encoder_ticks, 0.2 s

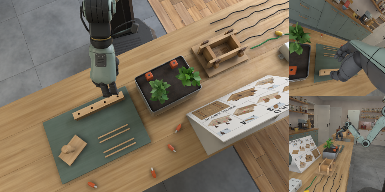R joints 6 18 117 -9 -99 11, 627 -73 206, -1 1 -100, 93 -36 -1, 48, tips 19 22 149, 31 90 150, 8 89 150, -13 48 80. Torso joints 702. Camera 916 -11 904, -28 4 -96, 26 96 -4
2122,2253,3381,1950,917,2170,48,19,22,149,31,90,150,8,89,150,-13,48,80,702

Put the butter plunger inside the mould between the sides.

2161,2295,3296,1937,963,2188,48,20,22,149,31,89,150,8,89,150,-13,48,81,702
